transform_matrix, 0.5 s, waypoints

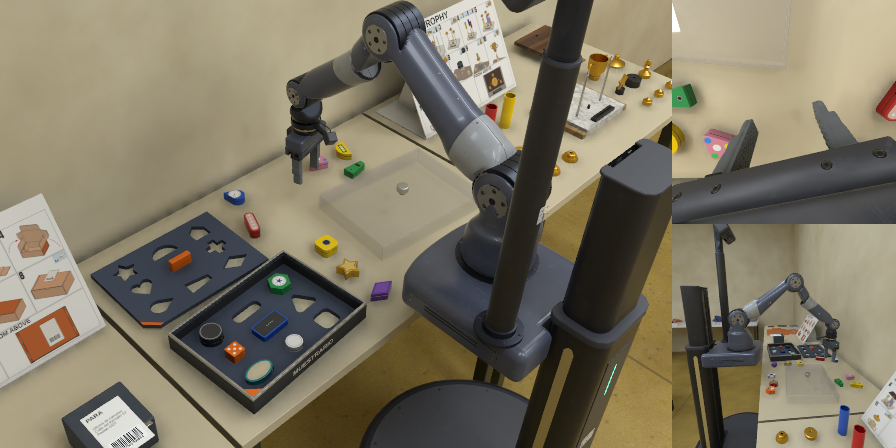R 611 9 87, -1 0 -100, -28 96 0, 65. Base. Camera -523 1036 1232, 54 -54 -65, -69 -72 2
matrix: -0.960 -0.279 -0.008 0.611 -0.279 0.960 0.000 0.009 0.008 0.002 -1.000 0.087; gripper: 0.065
base: 0.000 0.000 0.000

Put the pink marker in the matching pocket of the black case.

matrix: -0.987 -0.160 -0.002 0.687 -0.160 0.987 -0.003 -0.091 0.003 -0.003 -1.000 0.066
